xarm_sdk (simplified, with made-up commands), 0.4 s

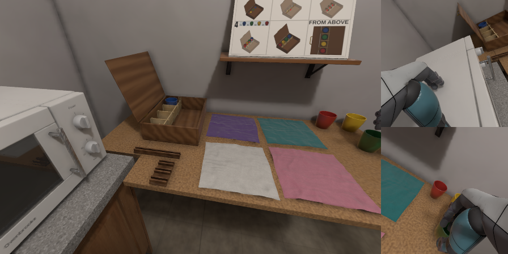R 559 -812 1038, 0 0 -100, 90 -44 0, 23, tips 21 36 153, 30 80 154, 6 80 154. L 494 427 1213, 0 0 -100, -100 0 0, 119, tips 21 14 152, 30 -130 154, 6 -130 154. Base. Head -12 31. Camera 246 -18 1330, 84 -17 -52, -20 -98 0
right.set_servo_cartesian([558.7, -811.9, 1037.8, -179.9, 0.0, 63.8])
right.set_gripper_position(166)
right.move_thumb(21.2, 36.2, 152.7)
right.move_index(29.6, 79.8, 154.2)
right.move_middle(5.6, 80.1, 154.2)
left.set_servo_cartesian([494.5, 427.3, 1213.1, -180.0, 0.0, -90.0])
left.set_gripper_position(850)
left.move_thumb(21.4, 13.5, 151.9)
left.move_index(29.9, -129.6, 153.6)
left.move_middle(5.8, -130.1, 154.5)
base.move(0.0, 0.0, 0.0)
head.move(-11.6, 31.5)

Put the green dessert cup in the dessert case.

right.set_servo_cartesian([563.9, -848.3, 1023.5, -180.1, 0.3, 63.7])
right.set_gripper_position(168)
right.move_thumb(21.2, 36.5, 152.8)
right.move_middle(5.6, 80.2, 154.2)
left.set_servo_cartesian([494.8, 427.8, 1213.0, -180.0, 0.0, -90.0])
base.move(0.1, -0.1, 0.0)
head.move(-11.5, 31.5)
